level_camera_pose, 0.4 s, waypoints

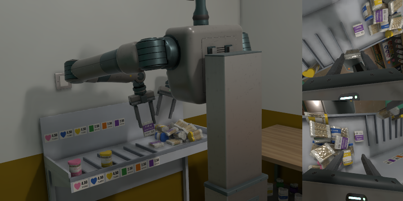R 49 480 2039, -28 92 -27, -91 -34 -23, 73. L -46 461 1789, 15 99 6, 93 -16 33, 65. Base. Camera 630, -1 19 98, 100 5 0
R512620760472592473409466477073 L489615697515599506593484533065 B500500500

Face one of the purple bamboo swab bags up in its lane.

R514623764481597484418475448073 L489617690500600500581500558063
